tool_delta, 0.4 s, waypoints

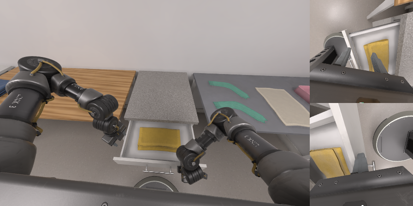R 170 756 129, 1 97 24, -4 24 -97, 0. L -200 578 243, 1 100 9, 50 -8 86, 61. Base. Head 5 48. Camera 828, 0 74 67, 100 0 0

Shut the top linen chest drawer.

R501468510509498491500 L500500500 B500500500 E501500
